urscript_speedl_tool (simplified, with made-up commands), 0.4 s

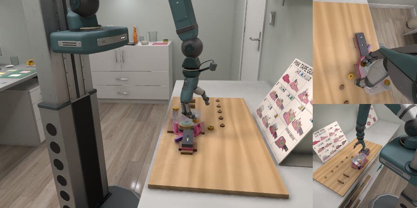R 155 372 905, 54 80 25, -73 60 -33, 59, tips 15 13 124, 25 89 125, 6 85 126. Base. Camera 493, -1 36 93, 100 3 0

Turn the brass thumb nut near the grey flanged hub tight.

speedl(in_tool([-0.037, 0.015, -0.012, 0.00, -1.34, -1.77]), a=5)
rq_move(109)
set_thumb([0.000, 0.000, 0.000])
set_index([-0.003, -0.018, 0.003])
set_middle([0.000, -0.006, 0.000])
set_base([0.000, 0.000, 0.000])
